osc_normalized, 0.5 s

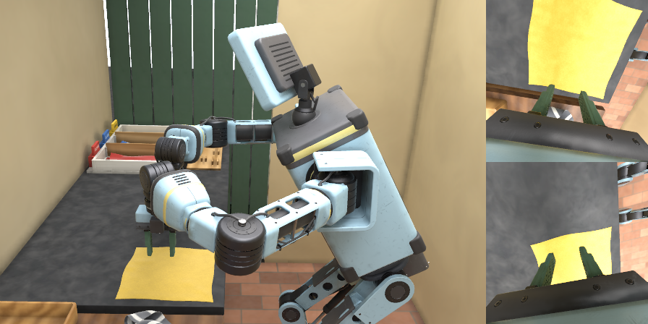R 505 68 917, -1 0 -100, -100 1 1, 47. L 507 262 917, 0 -1 -100, -100 1 0, 47. Base. Camera 305 1289 1569, 0 -93 -36, -100 -1 3

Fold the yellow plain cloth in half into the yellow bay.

[0.000, 0.000, 0.000, 0.000, 0.000, 0.000, 0.15, 0.000, 0.000, 0.000, 0.000, 0.000, 0.000, 0.14, -0.063, 0.076, 0.033]
